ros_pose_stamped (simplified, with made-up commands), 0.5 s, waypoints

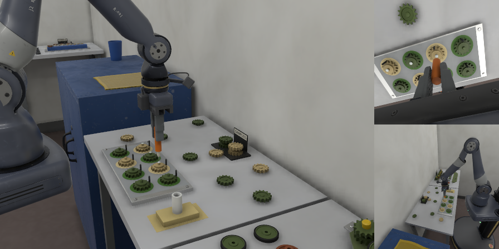R 389 -118 911, 0 0 -100, -26 -96 0, 16. Base. Camera -113 -849 1275, 59 72 -36, 77 -64 -1
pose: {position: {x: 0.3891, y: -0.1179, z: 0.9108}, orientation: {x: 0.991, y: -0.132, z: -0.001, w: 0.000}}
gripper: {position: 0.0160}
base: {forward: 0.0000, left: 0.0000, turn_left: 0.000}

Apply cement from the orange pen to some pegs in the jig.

pose: {position: {x: 0.3802, y: -0.1498, z: 0.9194}, orientation: {x: 0.991, y: -0.132, z: -0.001, w: 0.001}}
gripper: {position: 0.0000}
base: {forward: 0.0000, left: -0.0001, turn_left: 0.000}
